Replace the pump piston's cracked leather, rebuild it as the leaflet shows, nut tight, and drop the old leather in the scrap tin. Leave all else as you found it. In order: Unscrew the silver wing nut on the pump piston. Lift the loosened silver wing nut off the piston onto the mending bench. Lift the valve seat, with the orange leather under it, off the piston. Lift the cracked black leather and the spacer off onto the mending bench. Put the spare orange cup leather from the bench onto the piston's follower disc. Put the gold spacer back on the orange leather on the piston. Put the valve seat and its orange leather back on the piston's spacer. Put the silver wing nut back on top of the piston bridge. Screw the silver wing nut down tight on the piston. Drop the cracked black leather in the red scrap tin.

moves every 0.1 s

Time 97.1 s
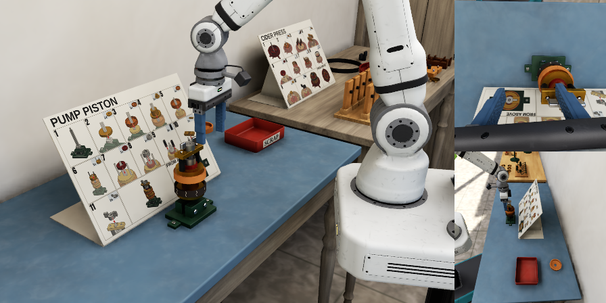C525 R489615508500600500450500414072e562500493

R498500506500503500500
R495500512500506500500
R491500514500507500500
R487499511500507500500
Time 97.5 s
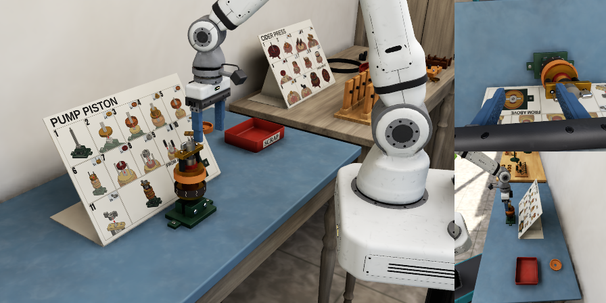C525 R488615511501600499444500417073e560501494

R479499511501508501500
R474499507501509502500
R481500494501508501500
R488499483501508500500
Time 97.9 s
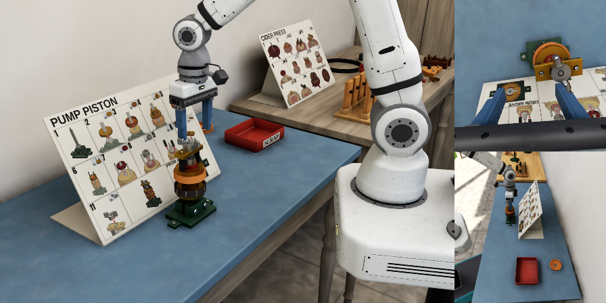C525 R479615511500600500435500424072e554503495

R496500478500508500500
R505500475500507501500
R515499477500507501500
R522499482500507500500
